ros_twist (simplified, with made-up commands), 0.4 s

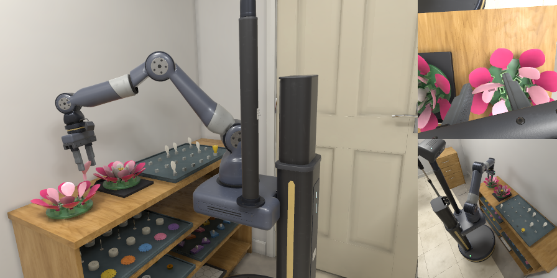R 491 333 164, -15 -5 -99, -25 97 -1, 46. Base. Camera -411 939 468, 52 -82 -22, -85 -53 -4

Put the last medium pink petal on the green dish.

twist: {linear: {x: 0.010, y: 0.068, z: -0.031}, angular: {x: 0.01, y: 0.02, z: 0.41}}
gripper: {position: 0.045}
cmd_vel: {linear: {x: 0.000, y: 0.000}, angular: {z: 0.000}}
